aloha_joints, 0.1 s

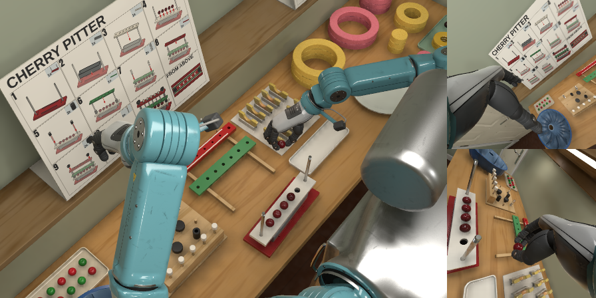R joints 48 60 -65 114 65 -44 0, 427 -195 139, 4 5 -100, 64 77 6, 15, tips 15 32 124, 24 61 125, 6 62 125. L joints 125 54 -61 99 91 -115 44, 390 299 617, 0 0 -100, -100 0 0, 96, tips 15 12 123, 21 -106 124, 4 -106 125. Torso joints 439. Base. Camera -44 588 1383, 38 -44 -82, -76 -65 0
[2.179, 0.941, -1.068, 1.722, 1.589, -2.009, 0.773, 1.00, 0.015, 0.012, 0.123, 0.021, -0.106, 0.124, 0.004, -0.106, 0.125, 0.835, 1.048, -1.140, 1.986, 1.128, -0.772, 0.003, 0.16, 0.015, 0.032, 0.124, 0.024, 0.061, 0.125, 0.006, 0.062, 0.125, 0.439, 0.000, 0.000, 0.000]

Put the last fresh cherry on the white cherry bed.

[2.179, 0.941, -1.068, 1.723, 1.589, -2.009, 0.774, 1.00, 0.015, 0.012, 0.123, 0.021, -0.106, 0.124, 0.004, -0.106, 0.125, 0.740, 0.991, -1.110, 2.178, 0.730, -0.916, 0.473, 0.01, 0.016, 0.040, 0.122, 0.023, 0.057, 0.124, 0.006, 0.058, 0.124, 0.439, 0.000, 0.000, 0.000]
